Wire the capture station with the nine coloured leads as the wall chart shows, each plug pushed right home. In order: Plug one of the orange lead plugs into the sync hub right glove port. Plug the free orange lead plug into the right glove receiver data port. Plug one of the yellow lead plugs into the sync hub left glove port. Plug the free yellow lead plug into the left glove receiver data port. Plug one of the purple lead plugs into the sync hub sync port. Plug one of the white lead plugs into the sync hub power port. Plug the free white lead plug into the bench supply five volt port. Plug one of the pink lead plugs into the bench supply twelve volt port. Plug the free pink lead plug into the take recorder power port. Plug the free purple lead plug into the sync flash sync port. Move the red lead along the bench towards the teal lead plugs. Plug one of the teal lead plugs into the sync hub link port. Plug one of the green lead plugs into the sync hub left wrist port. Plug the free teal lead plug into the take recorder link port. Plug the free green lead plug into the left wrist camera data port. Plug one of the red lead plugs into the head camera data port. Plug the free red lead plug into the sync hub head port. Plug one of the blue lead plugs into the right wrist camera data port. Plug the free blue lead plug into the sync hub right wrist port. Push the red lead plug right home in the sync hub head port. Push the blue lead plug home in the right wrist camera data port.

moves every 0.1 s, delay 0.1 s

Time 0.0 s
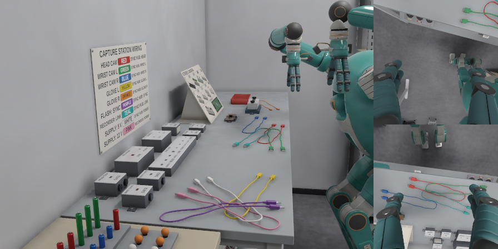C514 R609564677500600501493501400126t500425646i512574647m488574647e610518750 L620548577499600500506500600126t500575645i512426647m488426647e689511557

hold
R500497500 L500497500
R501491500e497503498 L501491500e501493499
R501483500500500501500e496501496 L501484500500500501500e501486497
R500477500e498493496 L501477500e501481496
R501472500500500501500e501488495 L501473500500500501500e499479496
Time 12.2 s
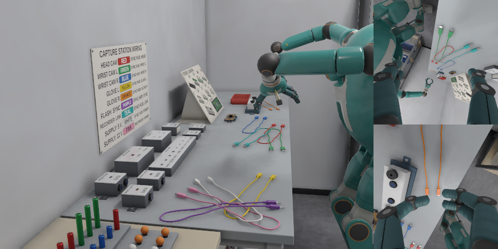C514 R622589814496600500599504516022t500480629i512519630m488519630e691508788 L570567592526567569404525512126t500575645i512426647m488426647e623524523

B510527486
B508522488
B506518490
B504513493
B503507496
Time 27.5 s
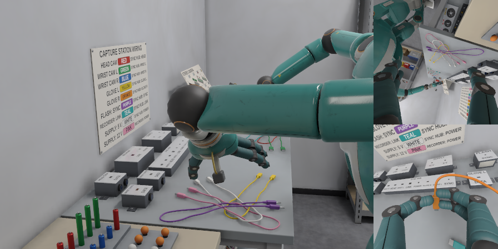C514 R520584631413549500511521597005t500488629i512509631m488512631e632513626 L512566435529567568405525516126t500575645i512426647m488426647e562524363

R491505497503501503500
R490505496503501503500
R488500496503502504500
R489502496502502504500
R489503496502501504500
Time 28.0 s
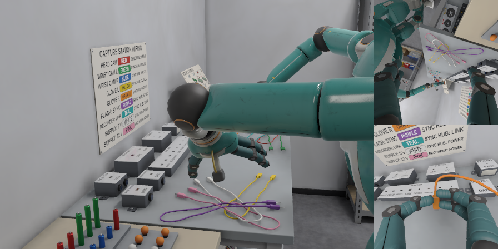C514 R514585628410542504513517598005t500488629i512509631m488512631e625513625 L512567435529567568405525516126t500575645i512426647m488426647e562524364

R486503495503501504500
R472506489506503509500
R458509483509505514500
R454514483510505516500
R457516488510505516500
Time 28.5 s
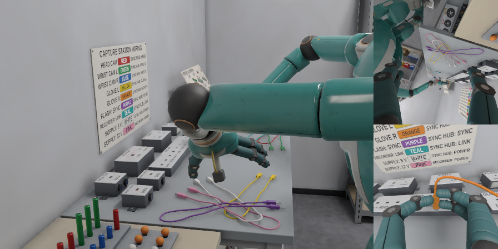C514 R497589622403522514516508598005t500488629i512509631m488512631e608525621 L512567435529567568405525516126t500575645i512426647m488426647e562524364

R465520494509505514500
R474522499508504512500
R483519501505503509500
R490513502503502505500
R496506501
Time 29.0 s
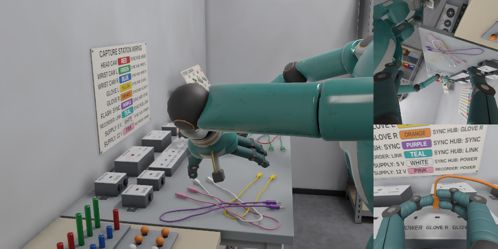C514 R484599620402500521521500598005t500488629i512509631m488512631e594545610 L512567435529567568405525516126t500575645i512426647m488426647e562524364

R499502500
hold
hold
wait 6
R500500500500500501500
hold
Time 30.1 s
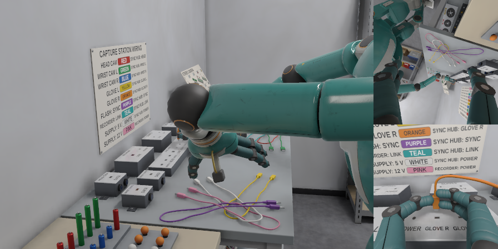C514 R484599620402500521521500598005t500488629i512509631m488512631e594546609 L512567435529567568405525516126t500575645i512426647m488426647e562524364

hold
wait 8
R502503500501500500500
R504505499502500500500
R503507499
R502508500
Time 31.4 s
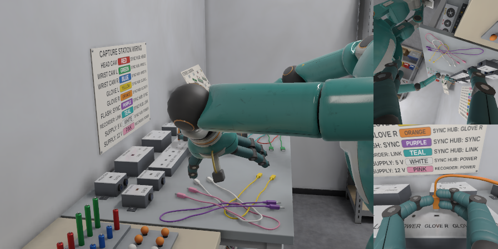C514 R485600620402499521521498598005t500488629i512509631m488512631e594547609 L512567435529567568405525516126t500575645i512426647m488426647e562524364

R501508500500500501500
R500506500
R500504500500500500500
R500504500
hold
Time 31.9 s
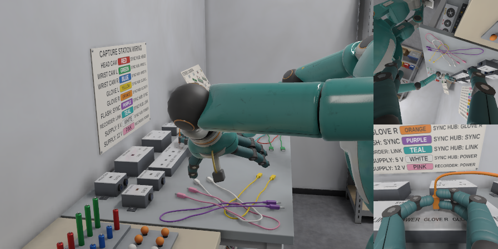C514 R485603620402498521521499598005t500488629i512509631m488512631e593550607 L512567435529567568405525516126t500575645i512426647m488426647e562524364

hold
hold
R500504500
R500505500
R500506500
R500508500
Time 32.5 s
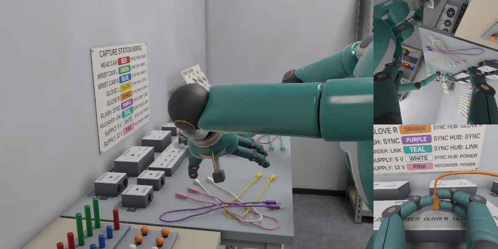C514 R485603620402498521521499598005t500488629i512508631m488512631e593550607 L513567435529567568405525516126t500575645i512426647m488426647e562524364

R501511500t500520485i500482487m500479487
R501511500
R501511500
R500513500
hold
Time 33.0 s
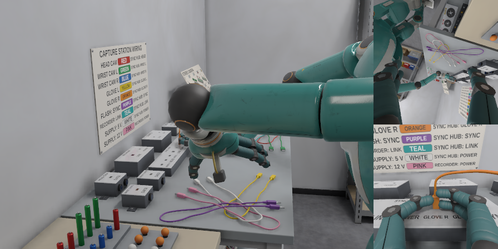C514 R485604620402497521521498598005t500488629i512508631m488512631e593552606 L513567435529567568405525516126t500575645i512426647m488426647e562524364

hold
hold
hold
R501506500i500483488m500480488
R500500500t500514490i500489491m500486491
R500499500t500501497i500502497m500498497
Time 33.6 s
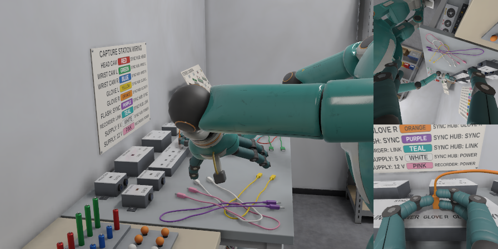C514 R485604620402498521521498598005t500488629i512508631m488512631e593551607 L513568435530567568405526516126t500575645i512426647m488426647e562524364

Rt500492501i500511499m500507499
R500499500t500490502i500512500m500509499
Rt500490503i500511501m500509500
R502499499t500495500i500505500m500504500
R505498498t500499499i500501500
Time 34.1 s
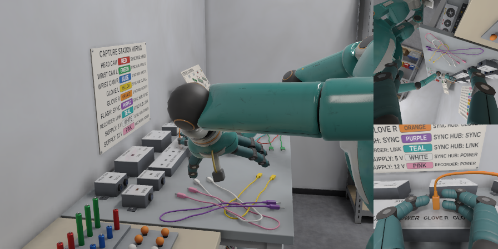C514 R485604620402499521521499598026t500478631i512520630m488521630e594550607 L512567435529567568405525516126t500575645i512426647m488426647e562524363

R510496498t500501499
R514492497
R517486496500500499500
R518480495499499498500
R518478494496498494500
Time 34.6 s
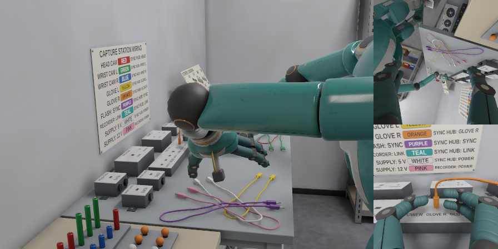C514 R492598619402500521521499598026t500478629i512520630m488521630e600542615 L512567435529567568405525516126t500575645i512426647m488426647e562524363

R516480494492497490500
R514485494489495485500
R512489493487493481500
R511491493485493479500
R511492493485494479500
